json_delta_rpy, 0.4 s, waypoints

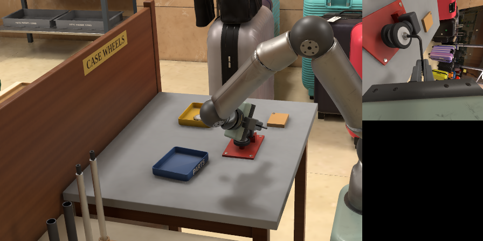R 394 -132 105, -36 -79 -50, -21 -45 87, 4. Base. Camera 29 1478 885, 32 -85 -42, -94 -33 -6

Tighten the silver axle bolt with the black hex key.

{"arm": {"position": {"x": 4.0, "y": 6.6, "z": -0.1}, "rotation": {"roll": 0.3, "pitch": 0.1, "yaw": -6.6}, "grip": 0.00}, "base": {"forward": 0.0, "left": 0.1, "turn_left": 0.0}}
